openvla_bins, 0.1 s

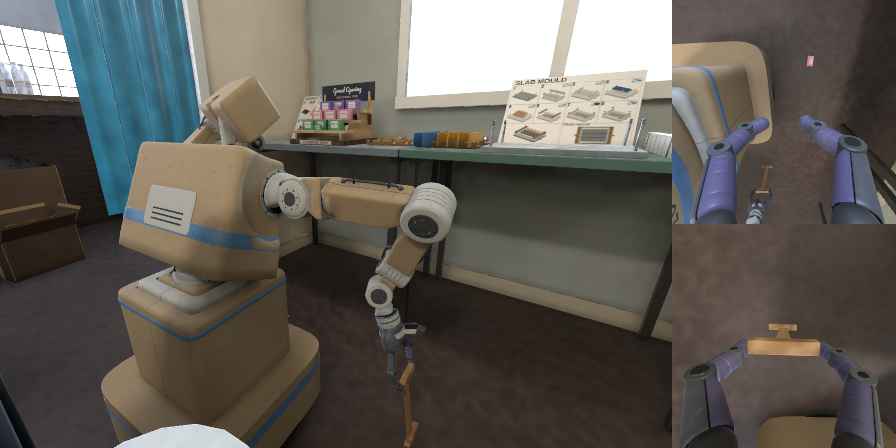R 180 389 775, 30 95 13, -53 28 -80, 73, tips 0 -46 146, 0 44 146. L -285 -63 1120, 1 95 32, 53 -28 80, 34, tips 0 26 146, 0 -25 147. Base. Camera 897, -1 -95 -32

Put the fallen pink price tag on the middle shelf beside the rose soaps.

128 128 128 128 128 128 118 128 128 128 128 128 128 128 128 128 128 128 128 69 128 128 128 128 128 128 127 128 127
